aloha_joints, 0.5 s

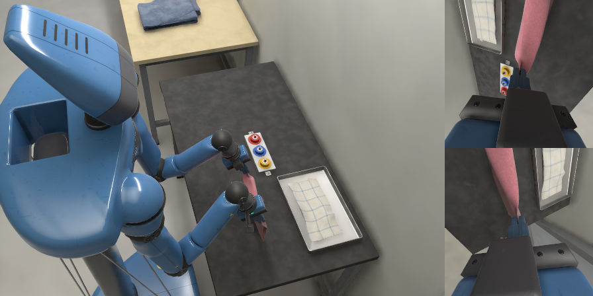R joints -20 5 132 -10 -112 -73, 472 -115 192, 43 -2 -90, 90 -5 43, 3. L joints -19 7 129 -7 -111 -78, 485 105 191, 43 -2 -90, -90 5 -43, 2. Torso joints 732. Base. Camera 125 -770 1508, 18 59 -78, 96 -27 2
[-0.329, 0.116, 2.258, -0.126, -1.941, -1.370, 0.02, -0.341, 0.088, 2.296, -0.179, -1.963, -1.276, 0.03, 0.732, 0.000, 0.000, 0.000]

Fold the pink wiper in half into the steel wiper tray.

[-0.294, 0.259, 2.029, -0.122, -1.794, -1.378, 0.00, -0.257, 0.227, 2.078, -0.141, -1.817, -1.337, 0.00, 0.732, 0.000, 0.000, 0.000]
